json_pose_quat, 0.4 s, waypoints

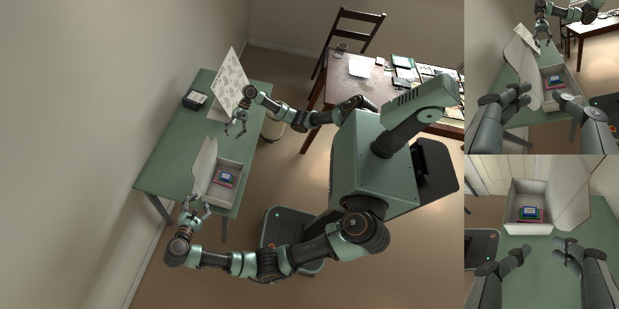R 561 -216 970, 14 67 -73, 99 -3 17, 32, tips 0 -25 145, 12 24 146, -12 24 146. L 588 205 1044, 2 -91 -42, -96 10 -28, 32, tips 0 25 146, 12 -24 147, -12 -24 146. Base. Camera 416 489 1906, 11 -53 -84, -96 -27 5
{"right": {"position": [0.561, -0.216, 0.970], "rotation": [0.196, -0.644, -0.669, -0.314], "gripper": 0.032, "thumb": [0.000, -0.025, 0.145], "index": [0.012, 0.024, 0.146], "middle": [-0.012, 0.024, 0.146]}, "left": {"position": [0.588, 0.205, 1.044], "rotation": [0.311, 0.506, -0.674, 0.440], "gripper": 0.032, "thumb": [0.000, 0.025, 0.146], "index": [0.012, -0.024, 0.147], "middle": [-0.012, -0.024, 0.146]}, "base": [0.000, 0.000, 0.000]}

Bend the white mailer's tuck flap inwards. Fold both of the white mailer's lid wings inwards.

{"right": {"position": [0.626, -0.193, 0.990], "rotation": [0.274, -0.699, -0.560, -0.350], "middle": [-0.012, 0.025, 0.146]}, "left": {"position": [0.635, 0.157, 1.069], "rotation": [0.434, 0.608, -0.461, 0.479], "gripper": 0.033, "thumb": [0.000, 0.026, 0.146], "middle": [-0.012, -0.025, 0.147]}}
